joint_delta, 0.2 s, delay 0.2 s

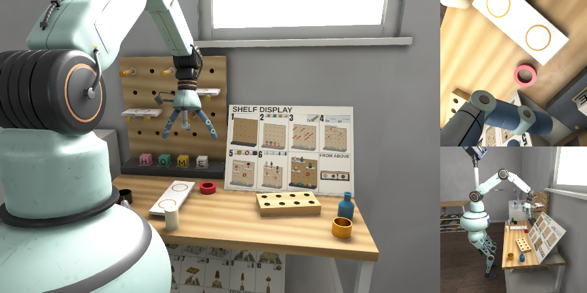R joints 5 45 80 -2 66 -6, 505 -54 195, -30 -1 -95, 95 4 -30, 133, tips 0 29 109, 84 48 139, -84 49 139. Torso joints 301. Base. Camera -424 -311 502, 93 15 -33, 15 -99 -2

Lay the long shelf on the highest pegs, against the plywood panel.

R484570569520417551501t500500500i500500499m500500500
